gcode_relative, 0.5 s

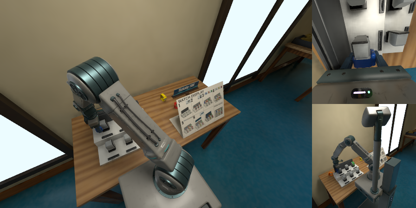R 512 251 134, 0 0 -100, -100 6 0, 60. Base. Camera -7 113 788, 59 -32 -74, -47 -88 0

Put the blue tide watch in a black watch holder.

G91 G1 X0.0 Y-9.3 Z-0.1 A0.0 B0.0 C0.0 S48.9
